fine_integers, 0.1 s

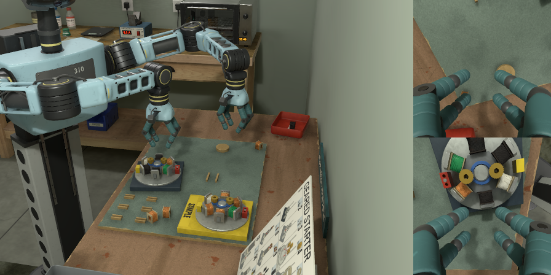R 354 159 108, 1 0 -100, -86 -51 -1, 33, tips 19 -24 131, 19 24 131, -19 24 131, -19 -24 131. L 483 362 130, 0 0 -100, -98 -18 0, 30, tips 18 23 131, 19 -23 131, -19 -23 131, -19 23 131. Base. Camera 1252 -618 733, -60 66 -46, 74 67 -1
35372,15863,10834,-27216,15534,-87,3255,1865,-2430,13129,1857,2446,13078,-1857,2402,13106,-1857,-2427,13130,48347,36235,12978,-24126,20115,-94,2995,1834,2297,13082,1857,-2318,13106,-1857,-2308,13105,-1857,2275,13118,0,0,0

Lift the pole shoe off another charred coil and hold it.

34278,15508,9739,-28557,13122,-25,3216,1865,-2463,13125,1857,2408,13069,-1857,2430,13110,-1857,-2387,13132,48368,36256,12951,-24125,20112,-97,2962,1835,2291,13086,1857,-2274,13099,-1857,-2327,13104,-1857,2206,13131,1,-15,0
